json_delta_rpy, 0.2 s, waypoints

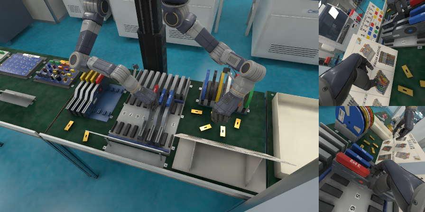R 396 158 931, 0 0 -100, 1 100 0, 12, tips 14 33 124, 24 60 125, 5 60 126, -10 43 56, -22 42 51. L 439 503 1003, 12 12 -99, -71 70 0, 17, tips 15 -24 124, 15 -69 125, 6 -43 74, -10 -40 66, -22 -39 60. Base. Camera 927 424 1716, -55 -23 -80, -29 95 -7

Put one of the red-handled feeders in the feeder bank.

{"right": {"position": {"x": 0.2, "y": 0.7, "z": 2.0}, "rotation": {"roll": 0.2, "pitch": 0.3, "yaw": -0.1}, "grip": 0.00, "thumb": {"thumb_x": 1.8, "thumb_y": 23.0, "thumb_z": -9.0}, "index": {"index_x": -1.9, "index_y": -11.7, "index_z": -4.2}, "middle": {"middle_x": -0.3, "middle_y": -11.9, "middle_z": -5.6}, "ring": {"ring_x": -0.1, "ring_y": 0.2, "ring_z": -0.2}, "little": {"little_x": 0.4, "little_y": 0.1, "little_z": 0.1}}, "left": {"position": {"x": 0.1, "y": -0.2, "z": 0.3}, "grip": 0.19, "thumb": {"thumb_x": -0.2, "thumb_y": 0.3, "thumb_z": 0.0}, "index": {"index_x": -0.2, "index_y": -0.3, "index_z": 0.0}, "middle": {"middle_x": -0.1, "middle_y": 0.1, "middle_z": -0.8}, "ring": {"ring_x": -0.2, "ring_y": 0.2, "ring_z": 0.1}, "little": {"little_x": 0.3, "little_y": -0.3, "little_z": -0.8}}, "base": {"forward": 0.6, "left": -0.4, "turn_left": 0.0}}
